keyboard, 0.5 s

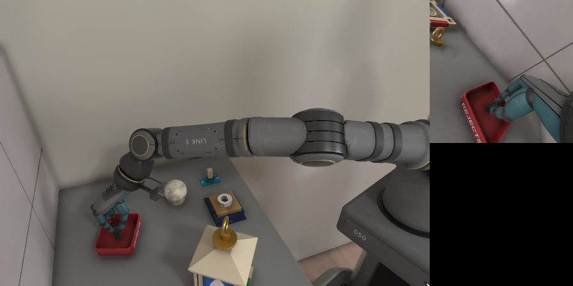R -225 539 446, 0 100 0, -93 0 -36, 4, tips 13 26 104, 13 47 106, 5 38 53. Base. Camera 580, 0 58 82, 100 1 0

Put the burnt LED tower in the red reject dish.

> d2 r38 w2 e1 z11 thumb 0 -7 0 index -1 10 -1 middle 0 1 5
